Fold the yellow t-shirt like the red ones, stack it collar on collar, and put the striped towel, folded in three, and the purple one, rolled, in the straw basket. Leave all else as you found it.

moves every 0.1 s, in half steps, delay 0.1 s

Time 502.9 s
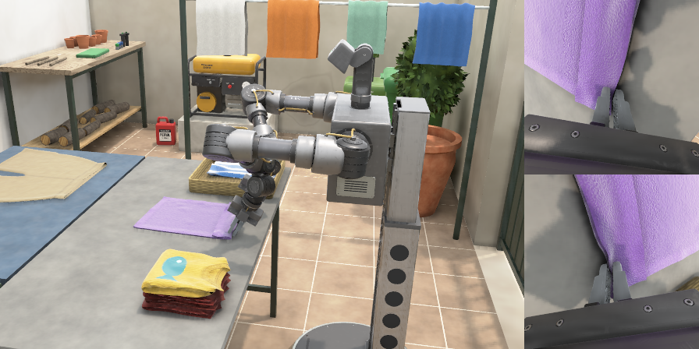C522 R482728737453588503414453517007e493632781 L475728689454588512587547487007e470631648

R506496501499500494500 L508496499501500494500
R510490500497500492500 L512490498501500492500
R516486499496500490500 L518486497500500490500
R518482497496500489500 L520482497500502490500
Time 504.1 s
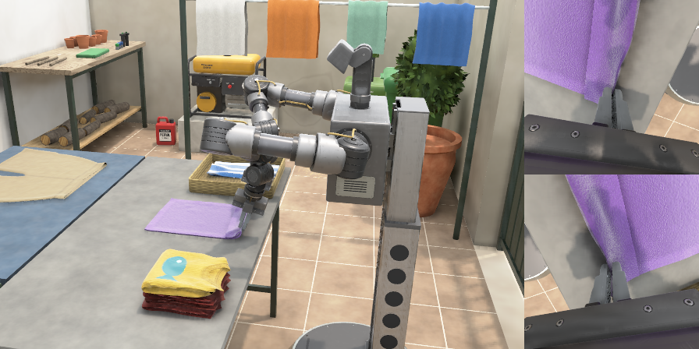C522 R491720736474596499405474519005e496623789 L486720688476597511596525485004e470623638

R520490497495498483500 L526490496497502484500
R520492497497498484500 L524488498497502484500
R517492495498500486500 L522490496498502486500
R516494497498500488500 L517494495498500488500
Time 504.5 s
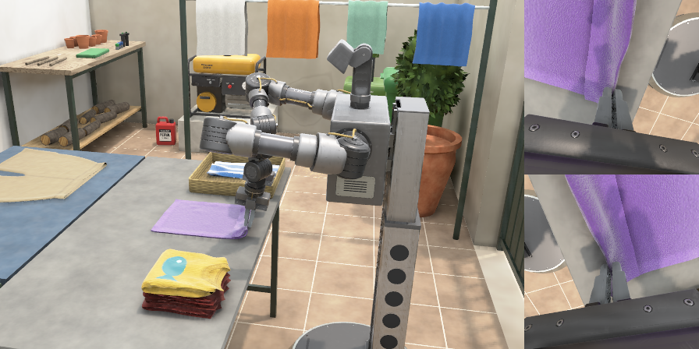C522 R495718735485599496403486518005e497622792 L491718687487599509598514484004e470621635

R512496498498500490500 L514498498498500490500
L508498501
R502500500 L504498499499500496500
R502500500
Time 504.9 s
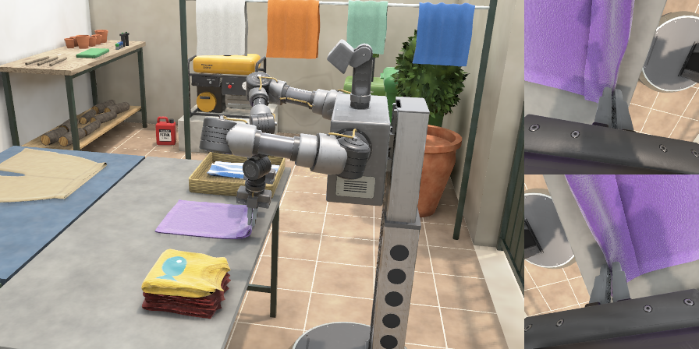C522 R497717735491599495402492519005e497622793 L493717686493599508598509483004e470621634

hold
hold
R500500500499498496500 L500500500500500498500
R498500500499498492500 L498498500499500494500
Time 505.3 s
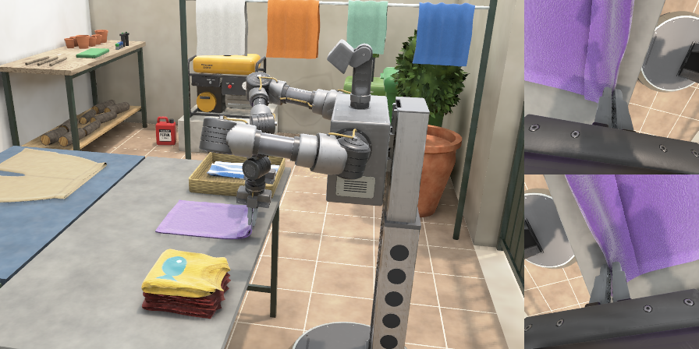C522 R497717735491599495402492518005e497622793 L493717686494599508598508483004e470621634

R496500501498500488500 L494498501498502488500
R496498501497500484500 L490496502497502482500
R494498501496498478500 L486496502496502478500
R492500501496498474500 L484496503496502476500e502496486
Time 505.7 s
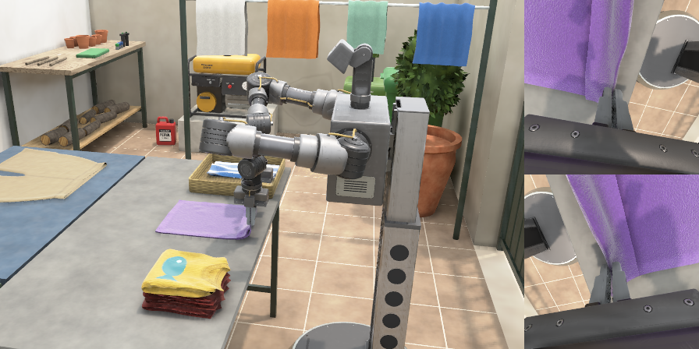C522 R496717735500600493402501518005e498623795 L492716686503600506598498483004e470621630

R492500501496498474500e501502504 L483496505498502474500e503500491
R492500501496498474500 L483496505498502474500
R490498502496496474500 L482498503496502474500
R488500502496498474500 L482500501496502474500
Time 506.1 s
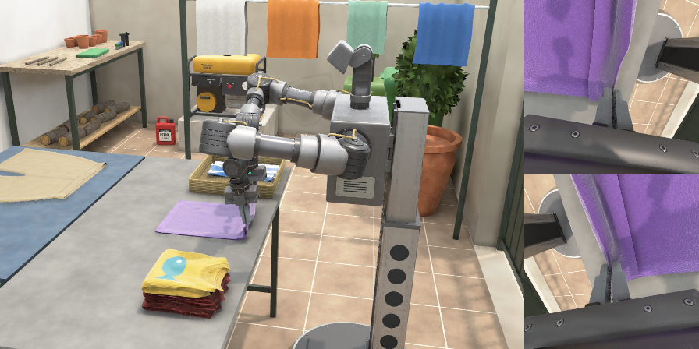C522 R494717735519598490403520516005e498624795 L488716687521598504596480481003e470622629

R486500502496498474500 L480500503496502474500
R486502502496498474500 L480502503496502474500
R486502502496498474500 L480504503494502477500
R484504503496498474500 L478506504494502475500
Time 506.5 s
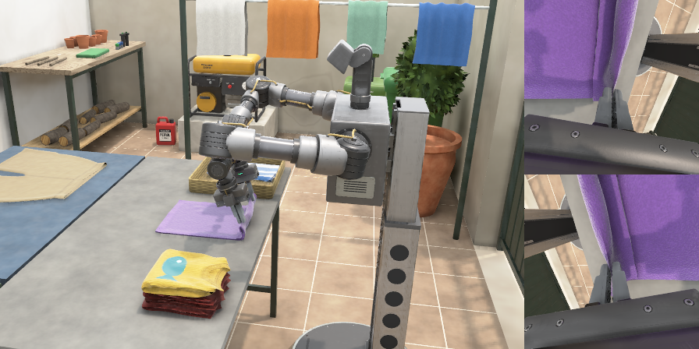C522 R491717736536592487408538513005e496627791 L484716688539592500591462481003e469625633

R483506505496498474500 L476506504494502475500
R483508505498498474500 L476508504496502474500
R482510503498498474500 L478510504496502476500
R484510501496498476500 L480514503496502476500
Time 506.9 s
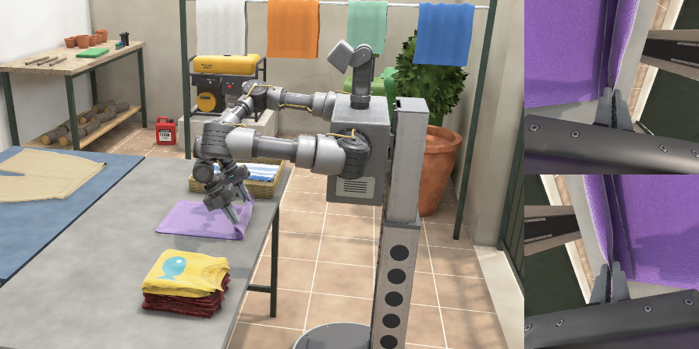C522 R488719737553583485417555511005e493630781 L479717689555584496582446481003e470628645

R488514502496498478500 L482516503496500478500
R489516504497498480500e491514424 L484520503497500480500
R490516502497498482500e493512426 L488522502495502483500
R492512501498498486500e493516438 L490520502496502487500
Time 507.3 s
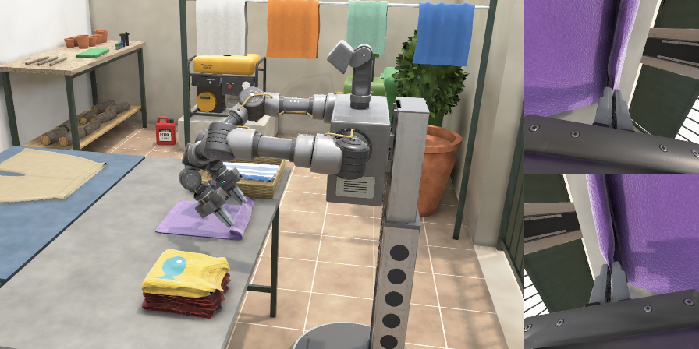C522 R485722737566574484426567508005e491633766 L475721689567574494572433482003e473634660

R496510501498500490500 L494514503498502490500
R498508500 L496508503
R500506500500500498500 L500504500500500498500
hold
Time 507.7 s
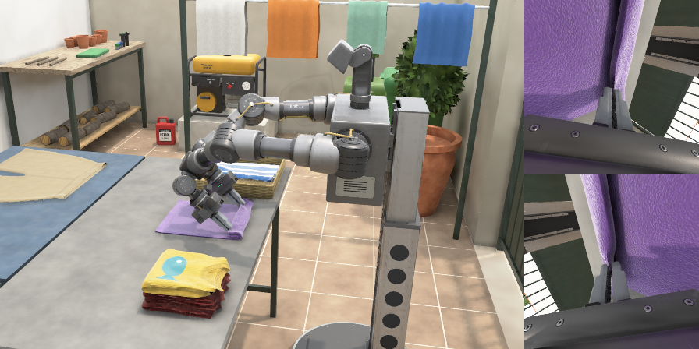C522 R484723737570570483430571507005e491636760 L474724690571570492568429482003e475637668

hold
hold
R498496502501500504511 L496498501500500502513
R494494503501502506500 L492494501501500506500
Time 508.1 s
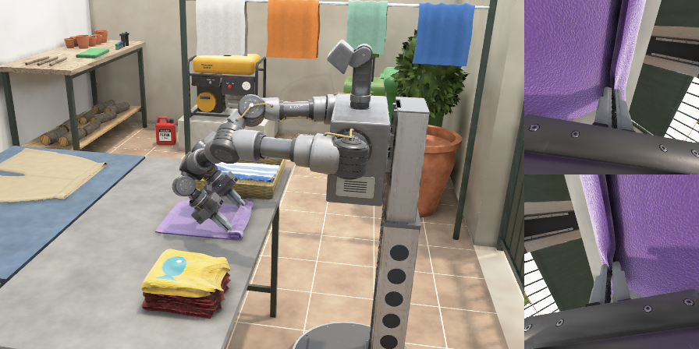C522 R484724737570570483430571507005e491636761 L474724690571570492568429483003e475637667

R494494501
R496498501502500502500
R494498499503500504500 L496500501500498502500
R487496498501500506500 L490498504501498506500
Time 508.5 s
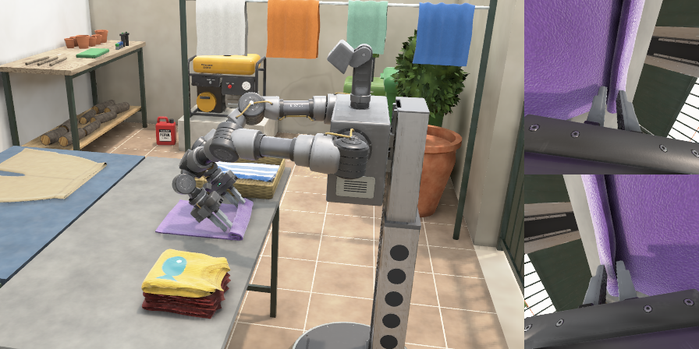C522 R483723737568572484428569508016e491635762 L473723690569572493570431482016e475636666

R477492498500502510500 L485494509502500510500
R469490497503502516503 L482490511503500516503
R473486499504502522500 L484486511503498520500
R484484499504500526511 L487482506504498524510
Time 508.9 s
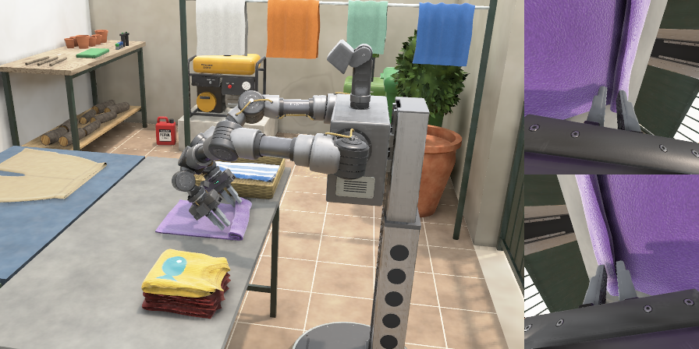C522 R478721737561578484423563510019e491632765 L470722692563578494576437482019e473633662

R494478499505502528500 L494476503505498528500
R500474498505502528508 L500472502505498530508
R502472498505502528500 L502472500505498530500
R502476498505502528508 L502478500505498528508
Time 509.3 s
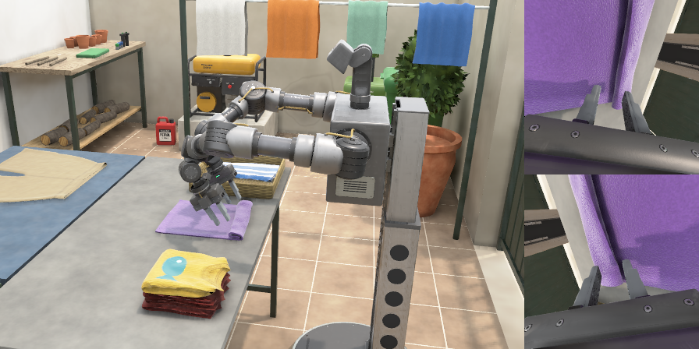C522 R477717737545588486412546512035e493625779 L469717692547588498587454481035e470626646

R504484499505502530500 L504486499505498528500
R506492499505502530509 L506492499505498528509
R510496498505502528500 L510496498505498528500
R514498498505502528508 L514498498505498530508
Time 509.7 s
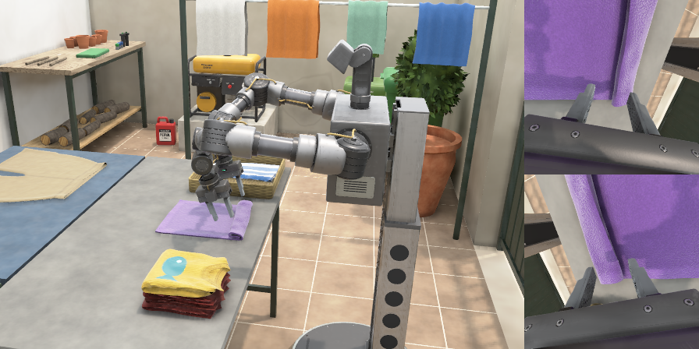C522 R477714737525596490405526515052e496621789 L470714692528596501595473482052e470623636

R520502497505502528500 L518500497507498529500
R524502496505502528508 L524500496507498527508
R528502497505502528500 L527502493505498528500
R530502495505502528506 L530504495505498528506
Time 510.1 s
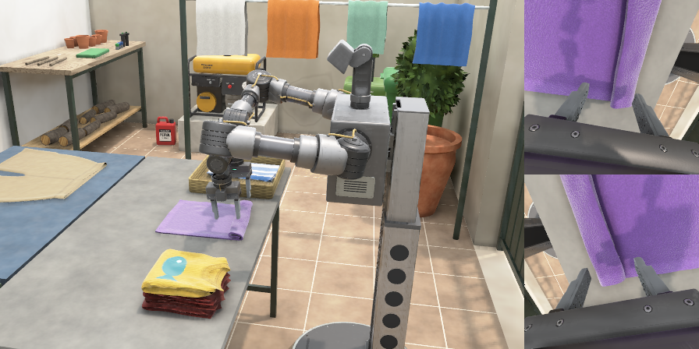C522 R481714736505600493402506517068e498620793 L474714691507600506598494482068e470622631

R530502495502502524500 L528502495504498524500
R526502496501500520500e500490488 L526502496503498520500
R518502497502500514500e498490488 L520502497502500514500e502490514
R512502498502500510500 L512502498501500508500
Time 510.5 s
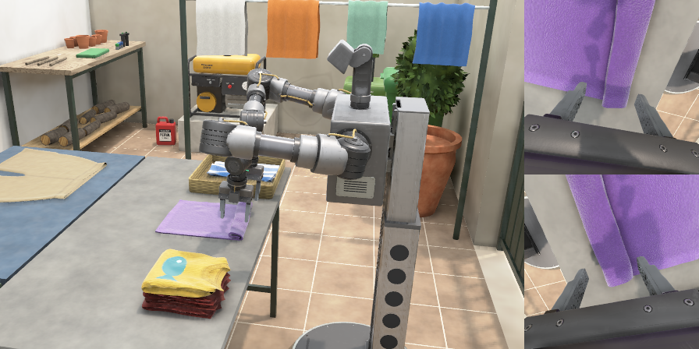C522 R487715735488599495402489518074e498618792 L479715691490599509598511484074e470621632

L506502499501500504500
L502502500500500502503
R500500500
hold
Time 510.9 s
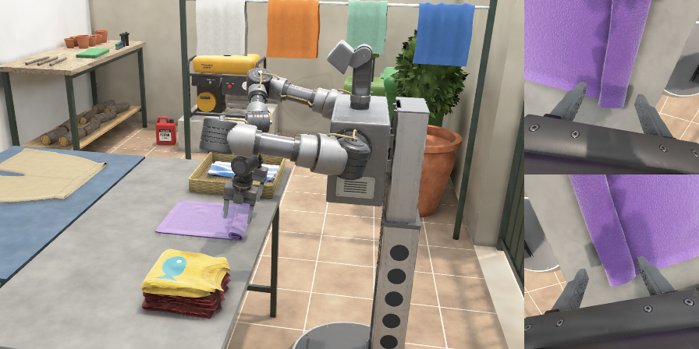C522 R488715735485599495403486518074e498618792 L480715690487599510598514484074e470620633

hold
hold
hold
R502502502 L504502499500500500496
R502506502502500502489 L508504499500500502486
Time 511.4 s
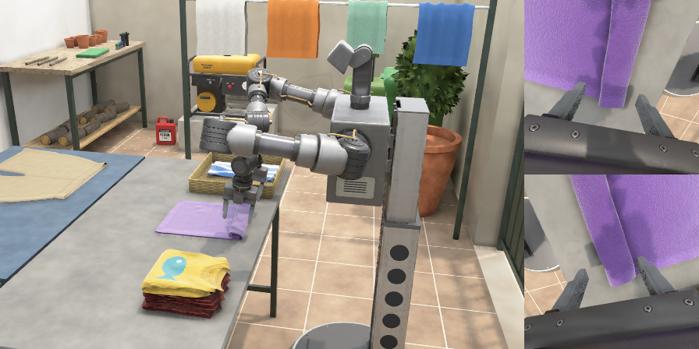C522 R488715735485599495403486518074e498618792 L480715690488599510598514484077e470620633

R503510504503500506500 L511510496499500506500
R503514506503500508474 L515516493499500508479
R503522508504500510500 L517522493500498510500
R503528508504502511483 L517524495500498512489
